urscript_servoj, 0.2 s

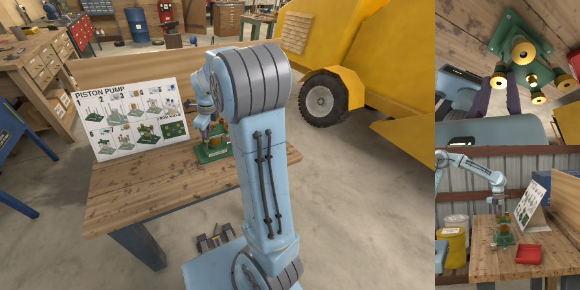R joints -11 18 -16 101 -14 73 106, 524 -12 153, 0 0 -100, 73 -68 0, 27. Torso joints 381. Base. Camera 17 153 573, 67 -28 -69, -38 -92 0
servoj([-0.1913, 0.3213, -0.2793, 1.7576, -0.2499, 1.2660, 1.8459])
rq_move(160)
set_torso([0.381])
set_base([0.000, 0.000, 0.0000])

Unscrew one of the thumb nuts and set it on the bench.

servoj([-0.1298, 0.3192, -0.1858, 1.7500, -0.2817, 1.2593, 1.4209])
rq_move(192)
